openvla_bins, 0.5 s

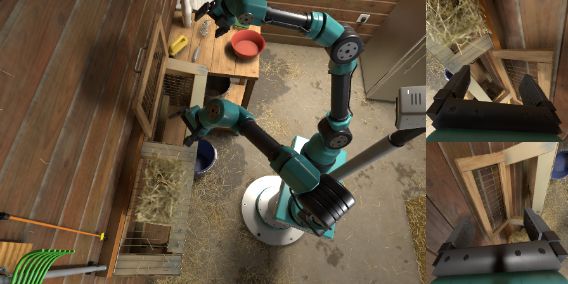R -18 -444 1000, -68 23 69, 72 35 60, 94. L -112 -54 948, -73 20 65, -51 -79 -34, 94. Camera 2135, 4 -40 -92

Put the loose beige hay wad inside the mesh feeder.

128 128 128 128 128 128 255 146 198 114 56 148 192 255
